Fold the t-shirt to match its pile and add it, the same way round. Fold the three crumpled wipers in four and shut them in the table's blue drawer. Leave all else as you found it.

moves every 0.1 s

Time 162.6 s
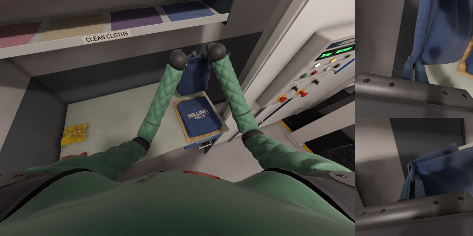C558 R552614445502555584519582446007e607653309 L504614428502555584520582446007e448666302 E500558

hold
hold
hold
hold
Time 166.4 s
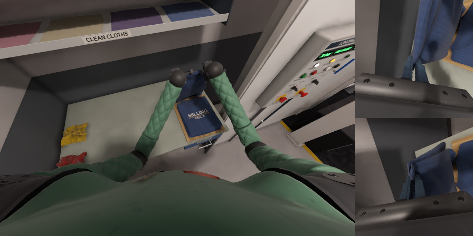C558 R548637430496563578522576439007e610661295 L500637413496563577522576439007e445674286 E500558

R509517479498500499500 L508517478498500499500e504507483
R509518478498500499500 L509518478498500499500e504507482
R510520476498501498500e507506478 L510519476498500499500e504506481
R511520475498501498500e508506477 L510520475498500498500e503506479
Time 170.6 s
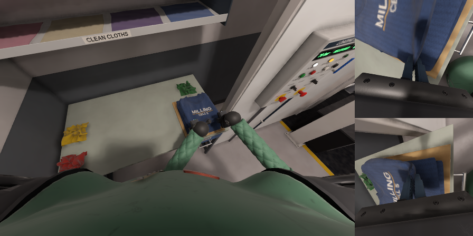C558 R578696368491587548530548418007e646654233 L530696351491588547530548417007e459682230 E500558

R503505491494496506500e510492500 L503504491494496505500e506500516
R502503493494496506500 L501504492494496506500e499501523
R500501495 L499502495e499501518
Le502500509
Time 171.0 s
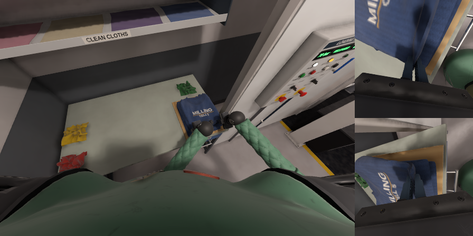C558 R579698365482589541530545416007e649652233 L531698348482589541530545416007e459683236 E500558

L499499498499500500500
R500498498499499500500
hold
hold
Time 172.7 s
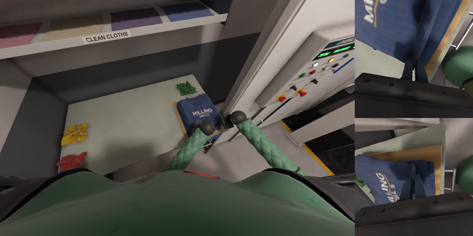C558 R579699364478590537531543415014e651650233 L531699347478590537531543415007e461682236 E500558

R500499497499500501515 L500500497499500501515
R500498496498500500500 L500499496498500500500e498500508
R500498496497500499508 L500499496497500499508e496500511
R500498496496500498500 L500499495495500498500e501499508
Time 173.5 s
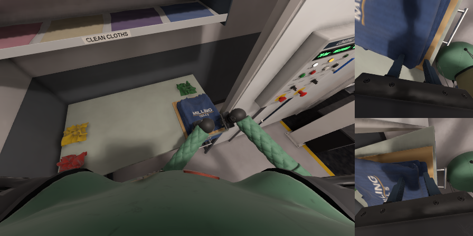C558 R580699361481595526532531411046e652649237 L532699344481594527532532411046e461682240 E500558

R500498494496500498500 L500499494496500498500e497500511
R500496494 L500496495e498500507
R500493495 L500493495e502499502
R501489494502500499500 L501489494501500499500e510499493
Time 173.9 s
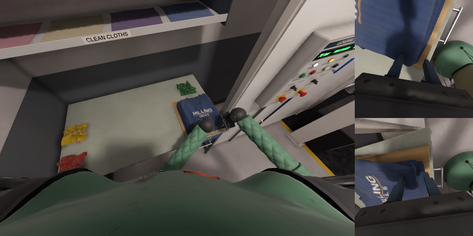C558 R581698359483596523533528410046e653648238 L533698342483596523533528410046e460683241 E500558

R502486494503501499500 L502485494502501499500e511499491
R502482494503501498500 L502482494503501498500e506500495
R501479495503501498500 L500480495504501498500e501500500
R500479496503501498500 L499480495503501498500e501500501
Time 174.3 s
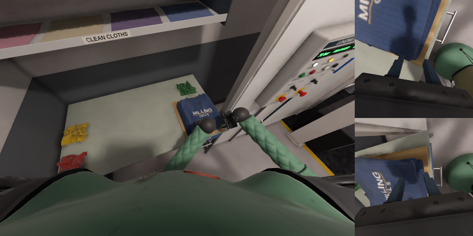C558 R582690357485595528532531411046e655646236 L533690340486595528533531411046e461682238 E500558

R499480496503501498500 L500480495503501499500e502499502
R500482496 L501482496503500499500e503499502
R500483496502500499500 L500483497503500498500e503499503
R500487497502500499500 L500488497
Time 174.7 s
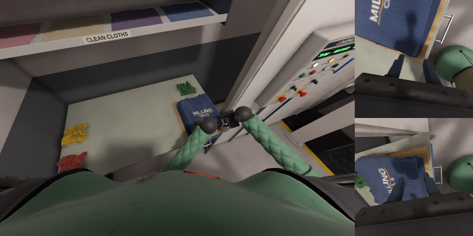C558 R582683356487594531532534412046e658644235 L534684339488594531533534412046e461682238 E500558

R500491498502501499500 L500491498501501499500
R499495498
R499497499 L499497499
hold
L499499499
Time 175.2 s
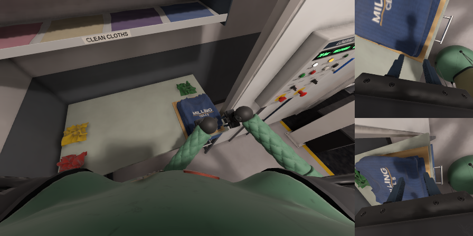C558 R582682356488594532532534412046e658644234 L534682339488594532532534412046e461682238 E500558

L499499499500500500504
L499499502
L499499505500500499509
L498499511499500498500e498500518
L497499517498500497504e498500524
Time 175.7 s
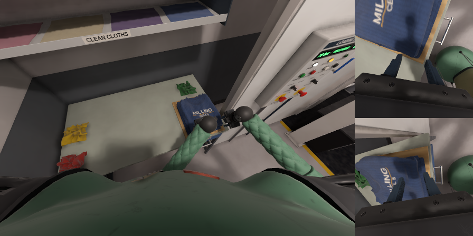C558 R582682356488594532532535412046e658644234 L534682341490594531533533411055e461682241 E500558

L496500524497500497500e503498524
L498500526497501496505e502497528
L498500530497501495500e501497531
L497499534496501495504e498496537
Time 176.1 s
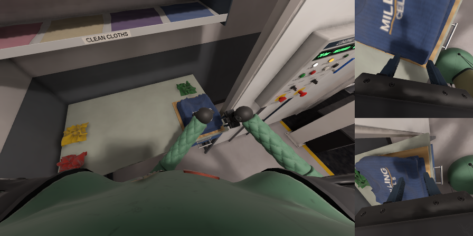C558 R582682356488594532532534412046e658644234 L533683352495596527533527410064e460682251 E500558

L497499537496500494500e502494537
L496499539496500494505e499493540
L496501540495501494500e501493538
L496500540495501494504e499491541
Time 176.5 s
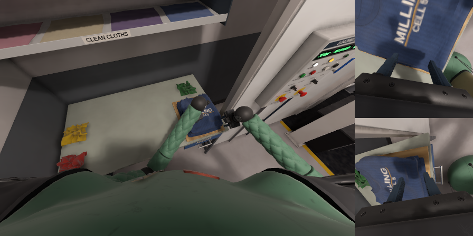C558 R582682356488594532532534412046e658644234 L532684369502598521535518408073e459679266 E500558

L497499540496501494500e501490538
L496499539496501494505e502489535
L497499536496501494500e500488536
L497499535496500494505e501488535
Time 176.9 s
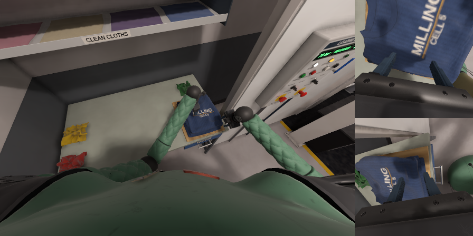C558 R583682355488594532532534412046e658643233 L531684385511598514535509407082e459675280 E500558

L496500533497500495500
L498500529497501496504
L498499524498501497500
L498498519498500497505
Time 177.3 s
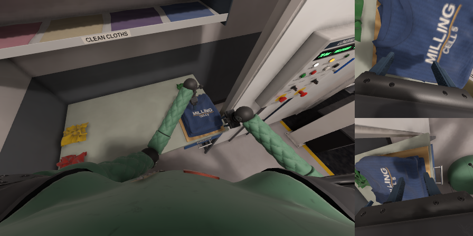C558 R583682355488594532532534412046e658643233 L530685397517598509534502406091e461671289 E500558

L498498513499500497500
L498499508499500498500
L498499504
hold
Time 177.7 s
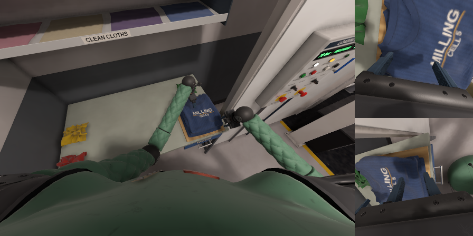C558 R583682355488594532532534412046e658643233 L530685402519598507534500406096e462670292 E500558

hold
hold
hold
L499502498
L499507498
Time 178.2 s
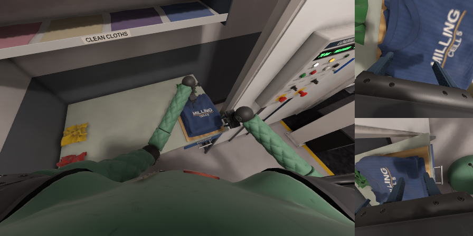C558 R583682355488594532532534412046e658643233 L530686402519598507534500406096e461670292 E500558

L498513497e497500500
L498516497e496501499
L498517496
L498517497
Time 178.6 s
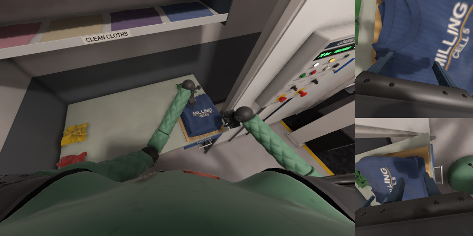C558 R583682355488594532532534412046e658643233 L530693401519598507534500406096e460671290 E500558

L498515498
L498514498
L498513499
L498511499
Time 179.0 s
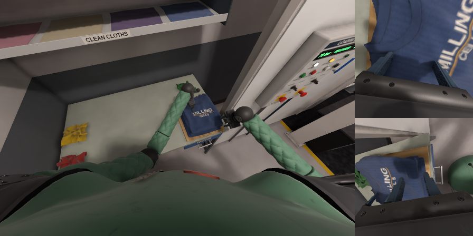C558 R583682355488594532532534412046e658643233 L529699401519598507534500406096e459672288 E500558

L499508499
L499505499
L499503499
hold
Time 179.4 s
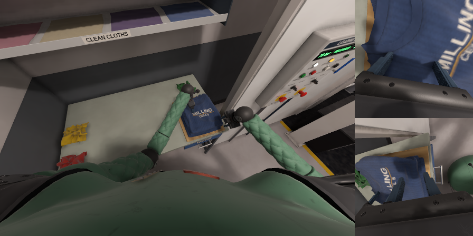C558 R583682355488594532532534412046e658643233 L529701401520598507534500406096e460672288 E500558

L498502499
L497502499
L494501497
L492501496
L490502496e492501500
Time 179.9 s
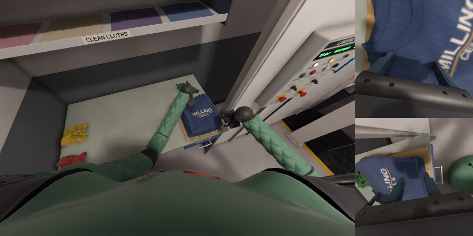C558 R582682355488594532532534412046e658643233 L528701400520598507534499406096e459673287 E500558

L488502495
L487502495
L488502495
L490501495
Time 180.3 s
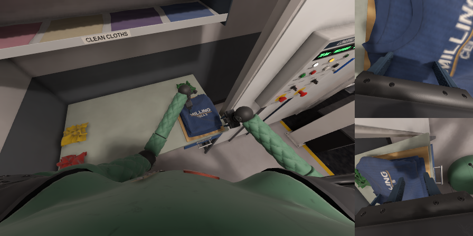C558 R582682355488594532532534412046e658643233 L524701399520598507535499406096e455674286 E500558

L491502496
L492502497
L493502497
hold
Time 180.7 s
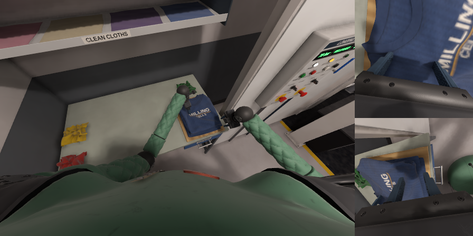C558 R582682355488594532532534412046e658643233 L522701398520598507535499406096e454674284 E500558

hold
hold
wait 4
L497494499500502501500
L497486499500503502500
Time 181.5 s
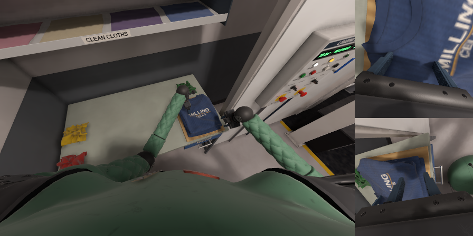C558 R582682355488594532532534412046e658643233 L521700398520598506534499406096e454674285 E500558

L498475499501503502500
L499468499500504502500e500493516
L499468499500504502500e500492518
L499475500499505502497e500492518
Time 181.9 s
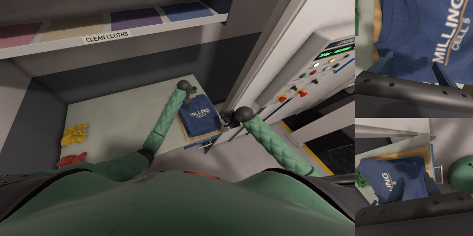C558 R583682355488594532532534412046e659643233 L521689398517598506529500404096e453673289 E500558

L499482501499508502500
L498488502499511502500
L498493503499512502500
L497493505499514503496
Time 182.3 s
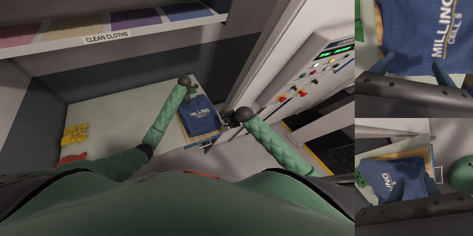C558 R583682355488594532532534412046e658643233 L521684399515599503518500402093e451670295 E500558

L497493506498515503500
L496493508499515503497
L496494508499516503500
L496494509499517503500
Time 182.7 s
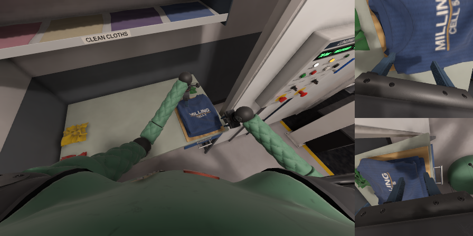C558 R583682355488594532532534412046e659643233 L520682402510599498496498400086e448666303 E500558

L496494510499518503500
L495494510499518504495e491483527
L495494511500518504500e490483527
L495495512500519503500
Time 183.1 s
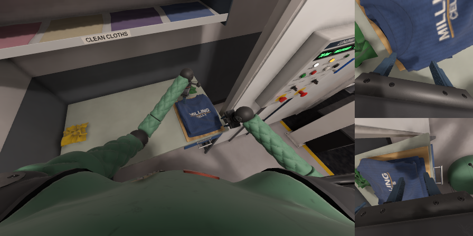C558 R583682355488594532532534412046e659643233 L518680407503600494467496406081e443660313 E500558

L495496512500520503500
L495495512501519504496
L496496512501519503500
L495496512501519503497
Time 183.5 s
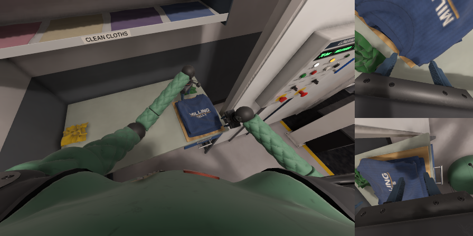C558 R583682355488594532532534412046e659643232 L517679412496600495442494419077e440654321 E500558

L494496512502519503500
L495497512502519503500
L496497511502519503500
L496497510502519502496
